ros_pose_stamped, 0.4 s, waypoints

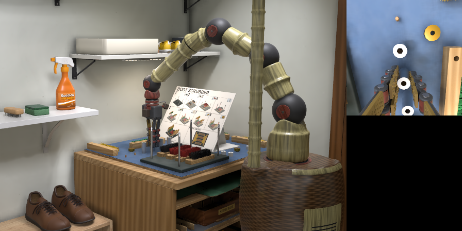R 594 348 52, 0 -1 -100, 95 32 0, 20. Base. Camera -1406 1107 541, 91 -39 -17, -40 -92 1
pose: {position: {x: 0.5943, y: 0.3475, z: 0.0515}, orientation: {x: 0.584, y: 0.812, z: -0.003, w: 0.003}}
gripper: {position: 0.0204}
base: {forward: 0.0000, left: 0.0000, turn_left: 0.000}

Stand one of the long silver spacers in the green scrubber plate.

pose: {position: {x: 0.5946, y: 0.3467, z: 0.0632}, orientation: {x: 0.584, y: 0.812, z: -0.003, w: 0.003}}
gripper: {position: 0.0114}
base: {forward: 0.0001, left: 0.0000, turn_left: 0.000}
